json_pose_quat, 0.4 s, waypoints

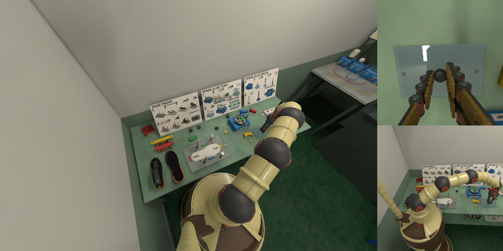R 514 -606 38, -1 -1 -100, -21 98 0, 20. Base. Camera 49 169 1014, 54 -9 -84, -18 -98 0
{"arm": {"position": [0.514, -0.606, 0.038], "rotation": [0.004, 0.106, -0.994, 0.002], "gripper": 0.020}, "base": [0.000, 0.000, 0.000]}

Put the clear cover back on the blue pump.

{"arm": {"position": [0.523, -0.592, 0.119], "gripper": 0.015}}
